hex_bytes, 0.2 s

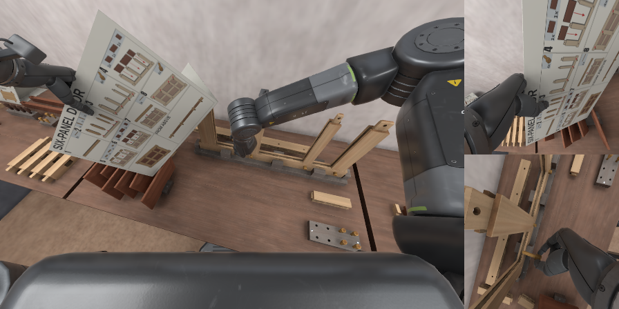R 13 434 372, -48 64 60, 68 71 -21, 3, tips 15 33 124, 16 59 126, 7 44 67, -10 41 60, -22 40 54. L -374 262 328, 0 100 0, 2 0 -100, 0, tips 18 -42 124, 16 -54 125, 4 -51 126, -12 -49 121, -27 -49 109. Base. Head 0 55. Camera 674, 0 82 57, 100 0 0

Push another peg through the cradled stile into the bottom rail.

71B811A298227ED7D0FFF8038287F08037E5802800800800800800800800800800800800800800800800FF8800800800800800800800800800800800800800800800800800800800800
